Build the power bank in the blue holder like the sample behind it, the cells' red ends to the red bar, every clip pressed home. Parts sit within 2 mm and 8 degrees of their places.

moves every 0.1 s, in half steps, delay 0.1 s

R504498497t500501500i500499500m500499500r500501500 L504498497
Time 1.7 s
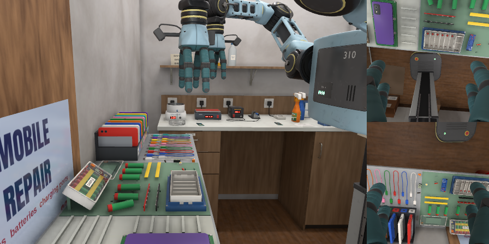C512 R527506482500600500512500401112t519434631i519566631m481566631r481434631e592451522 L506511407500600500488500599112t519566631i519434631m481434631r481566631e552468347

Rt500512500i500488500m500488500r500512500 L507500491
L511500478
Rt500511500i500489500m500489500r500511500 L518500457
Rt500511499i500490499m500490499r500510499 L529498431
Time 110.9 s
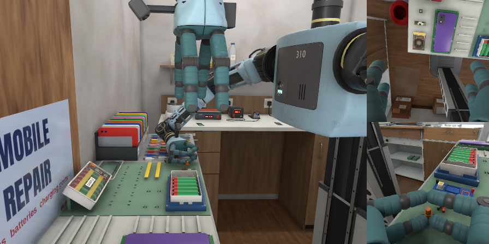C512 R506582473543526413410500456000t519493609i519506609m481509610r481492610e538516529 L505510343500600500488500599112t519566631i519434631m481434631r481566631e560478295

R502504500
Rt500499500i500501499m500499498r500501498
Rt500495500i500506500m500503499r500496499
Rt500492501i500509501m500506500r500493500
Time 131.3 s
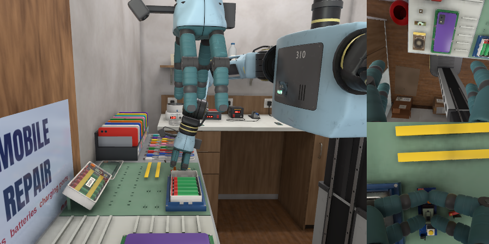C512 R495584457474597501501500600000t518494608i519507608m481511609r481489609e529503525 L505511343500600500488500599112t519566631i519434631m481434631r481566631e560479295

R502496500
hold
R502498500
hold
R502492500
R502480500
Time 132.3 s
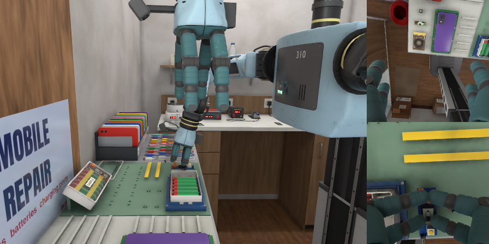C512 R496577454473596500501500600000t518494608i519507608m481511609r481489609e527500524 L505510343500600500488500599112t519566631i519434631m481434631r481566631e560479295

R510486414491498509500e446496443
R509506434e457508451
R507512463
hold
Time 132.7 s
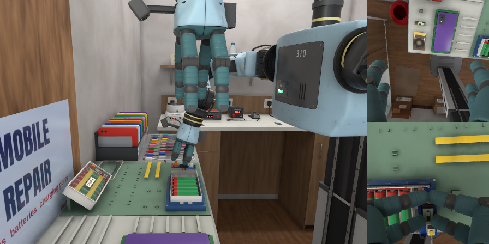C512 R497575442469595496500504600000t518494608i519507608m481511609r481489609e520500516 L505511342500600500488500599112t519566631i519434631m481434631r481566631e560479295

R504504497498500500500
hold
hold
hold
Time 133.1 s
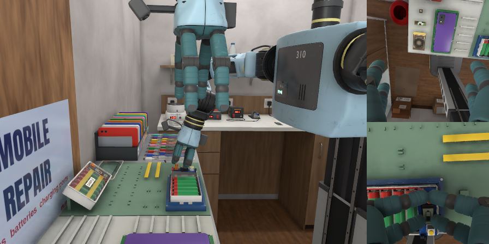C512 R497576440469595496500504600000t518494608i519507608m481511609r481489609e519501516 L505510343500600500488500599112t519566631i519434631m481434631r481566631e560479295

hold
hold
R502504500500500502500
R502508500
R504508501
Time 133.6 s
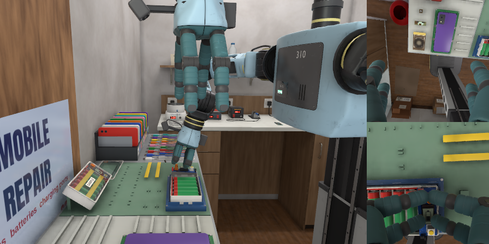C512 R497576440469595496500504600000t518494608i519507608m481511609r481489609e519501515 L505511343500600500488500599112t519566631i519434631m481434631r481566631e560479295

R506506503
R505504503502500498500
R502504502505500495500
R500508500511500492500
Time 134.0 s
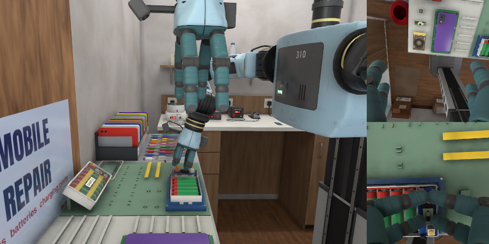C512 R498577441469595496500504600000t518494608i519507608m481511609r481489609e519501515 L505511343500600500488500599112t519566631i519434631m481434631r481566631e560479295

R500512498513502490500
R500514498511502490500
R502514500
hold
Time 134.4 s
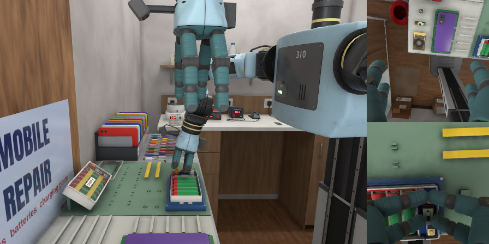C512 R497580440474597502501498600000t518494608i519507608m481511609r481489609e517502512 L505511342500600500488500599112t519566631i519434631m481434631r481566631e560479295

R502504502
Rt500498500i500502500m500499498r500501499
Rt500494500i500506500m500502499r500497499
Rt500491501i500508501m500504500r500495500
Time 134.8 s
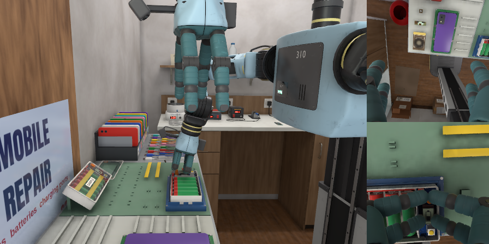C512 R497580441475597503501497600000t518493608i519508608m481511609r481489609e516502511 L505511343500600500488500599112t519566631i519434631m481434631r481566631e560479295

Ri500507501m500505500r500495500
hold
hold
hold
Rm500501501
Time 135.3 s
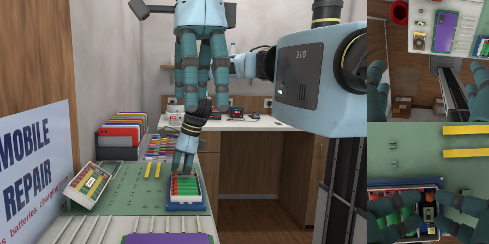C512 R497580441475597503501497600015t518484609i519516609m481516608r481484609e516502511 L505511343500600500488500599112t519566631i519434631m481434631r481566631e560479295

R502498500
R502494500
hold
hold
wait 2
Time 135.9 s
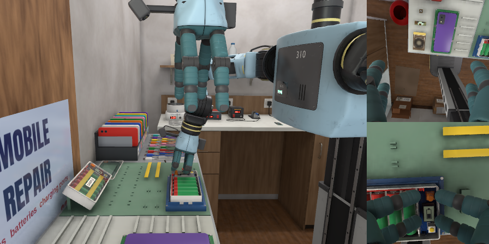C512 R497580440475597503501497600015t518484609i519516609m481516609r481484609e516502511 L505511343500600500488500599112t519566631i519434631m481434631r481566631e560479295

R500498502499498506500t500505500i500495500m500495500r500505501
R498498500497496510500
R498498500496494515500t500505500i500495500m500495500r500505500
R500496500496494515500t500505500i500495500m500495500r500505500
R500496500495496511500t500505500i500495500m500495500r500505500
